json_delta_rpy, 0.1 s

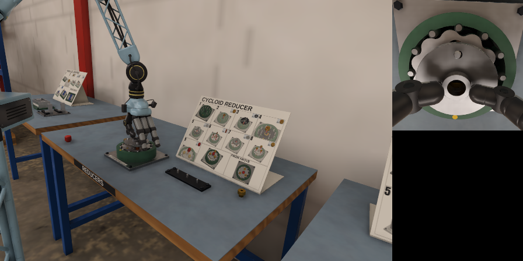R 415 -385 89, 1 2 -100, -74 -68 -2, 27, tips 0 -27 159, 30 105 172, 0 23 161, -30 98 175. Camera -581 -553 432, 95 -8 -29, -7 -100 5

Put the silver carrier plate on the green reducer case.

{"arm": {"position": {"x": 0.0, "y": 0.0, "z": -2.2}, "grip": 0.08}}
